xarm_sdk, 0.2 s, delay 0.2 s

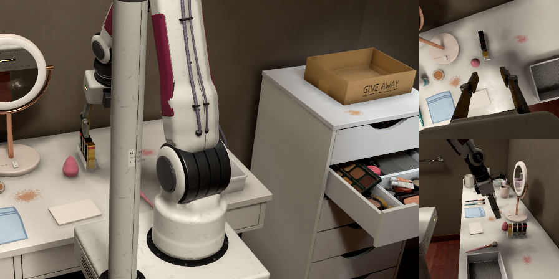R 477 31 165, 35 -3 -94, -8 -100 0, 60. Camera -998 537 997, 77 -43 -48, -44 -89 8
arm.set_servo_cartesian([477.0, 30.5, 164.8, -180.0, -20.5, -4.5])
arm.set_gripper_position(357)

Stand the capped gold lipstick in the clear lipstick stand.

arm.set_servo_cartesian([471.2, 30.2, 167.1, -180.0, -20.2, -4.5])
